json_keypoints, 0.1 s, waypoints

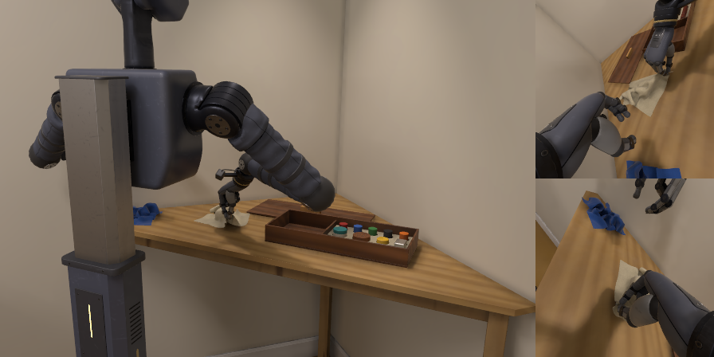R 435 -31 56, 0 0 -100, 46 89 0, 0, tips 14 40 123, 17 55 124, 7 45 63, -10 43 56, -22 42 51. L 447 193 171, 0 0 -100, -71 70 0, 34, tips 15 -22 124, 24 -72 125, 6 -72 125, -10 -40 66, -21 -39 60. Base. Camera -895 -743 550, 89 38 -24, 40 -92 1
{"right": {"points": [434.6, -31.0, 176.3, 430.1, -40.0, 56.3, 439.3, -22.2, 56.3], "thumb": [14.5, 40.2, 122.7], "index": [16.6, 54.8, 124.4], "middle": [6.7, 45.1, 62.9], "ring": [-10.4, 43.1, 55.7], "little": [-22.0, 42.0, 50.7]}, "left": {"points": [447.4, 193.1, 291.4, 427.6, 211.9, 171.4, 466.3, 173.8, 171.3], "thumb": [15.2, -22.3, 124.0], "index": [23.6, -71.6, 125.2], "middle": [6.2, -71.7, 125.3], "ring": [-9.7, -40.1, 66.1], "little": [-21.4, -38.8, 59.7]}, "base": [0.0, 0.0, 0.000]}

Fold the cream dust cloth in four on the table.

{"right": {"points": [422.0, -42.7, 173.6, 417.6, -51.0, 53.5, 427.1, -33.4, 53.7], "thumb": [17.3, 56.9, 115.9], "index": [19.4, 38.6, 116.9], "middle": [6.7, 45.1, 62.8], "ring": [-10.6, 43.4, 55.6], "little": [-21.6, 41.9, 50.6]}, "left": {"points": [447.4, 192.3, 291.9, 428.0, 211.3, 171.9, 466.4, 172.8, 171.9], "thumb": [15.3, -22.2, 123.9], "index": [23.6, -71.7, 125.6], "middle": [6.0, -72.0, 125.2], "ring": [-9.7, -40.1, 66.2], "little": [-21.2, -39.3, 59.2]}}
